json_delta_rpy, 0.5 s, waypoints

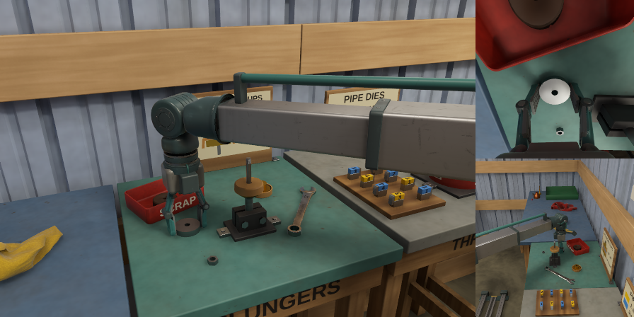R 622 -671 5, 0 0 -100, -100 -8 0, 51. Camera 743 -51 401, -33 -87 -38, -93 36 -2

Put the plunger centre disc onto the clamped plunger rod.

{"arm": {"position": {"x": -49.6, "y": 18.6, "z": 138.5}, "rotation": {"roll": 0.1, "pitch": 0.1, "yaw": 0.0}, "grip": 0.44}}
